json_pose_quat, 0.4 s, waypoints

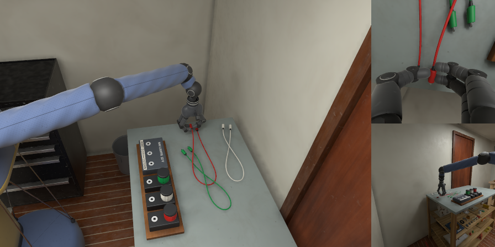R 1005 95 46, 0 3 -100, -100 -5 0, 6, tips 0 -17 158, 15 12 159, -15 13 160. Base. Camera 690 -934 1056, 20 71 -67, 97 -24 3
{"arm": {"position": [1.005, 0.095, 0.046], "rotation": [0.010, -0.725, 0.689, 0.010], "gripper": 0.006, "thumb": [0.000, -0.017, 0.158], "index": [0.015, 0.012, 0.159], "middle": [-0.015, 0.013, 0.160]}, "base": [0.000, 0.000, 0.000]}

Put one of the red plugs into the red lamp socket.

{"arm": {"position": [0.935, 0.039, 0.138], "rotation": [0.010, -0.628, 0.778, 0.009], "gripper": 0.000, "thumb": [0.000, -0.002, 0.148], "index": [0.015, 0.001, 0.153], "middle": [-0.015, 0.000, 0.153]}}
